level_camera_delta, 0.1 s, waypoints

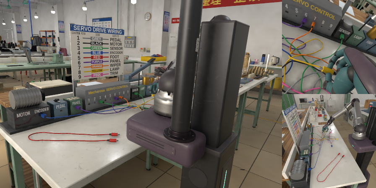R 95 321 1195, -15 98 -13, -59 1 81, 2, tips 17 34 106, 20 57 108, 7 45 63, -10 42 56, -22 42 51. Base. Camera 403, 1 25 97, 100 -4 0

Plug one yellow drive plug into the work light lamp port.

R504500547501540499499t503509496i501489494m500500500r500501500l500500500 B500500500
